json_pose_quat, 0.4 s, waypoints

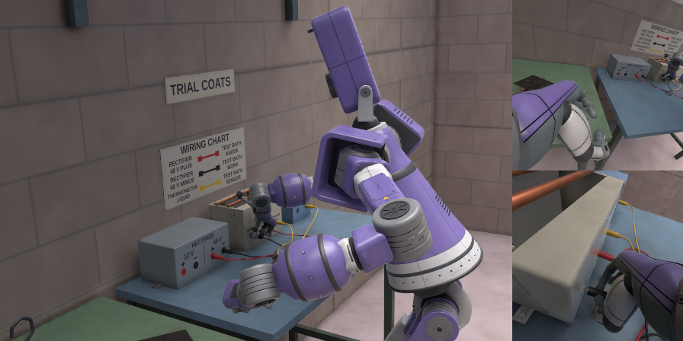R 536 -362 37, 34 8 -94, -26 -95 -18, 0, tips 16 36 105, 19 58 107, 6 45 63, -10 44 56. L 246 394 179, -12 -70 -71, -99 17 0, 13, tips 18 -27 106, 18 -66 108, 6 -44 74, -10 -40 66. Base. Camera -219 1538 784, 36 -91 -23, -93 -35 -5
{"right": {"position": [0.536, -0.362, 0.037], "rotation": [0.066, -0.973, 0.144, -0.166], "gripper": 0.000, "thumb": [0.016, 0.036, 0.105], "index": [0.019, 0.058, 0.107], "middle": [0.006, 0.045, 0.063], "ring": [-0.010, 0.044, 0.056]}, "left": {"position": [0.246, 0.394, 0.179], "rotation": [0.294, 0.595, -0.707, 0.245], "gripper": 0.013, "thumb": [0.018, -0.027, 0.106], "index": [0.018, -0.066, 0.108], "middle": [0.006, -0.044, 0.074], "ring": [-0.010, -0.040, 0.066]}, "base": [0.000, 0.000, 0.000]}

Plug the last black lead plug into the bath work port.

{"right": {"position": [0.539, -0.362, 0.039], "rotation": [0.062, -0.971, 0.144, -0.180], "thumb": [0.020, 0.054, 0.094], "index": [0.022, 0.040, 0.095]}, "left": {"position": [0.247, 0.394, 0.178], "gripper": 0.012, "thumb": [0.017, -0.028, 0.106], "ring": [-0.010, -0.041, 0.066]}}
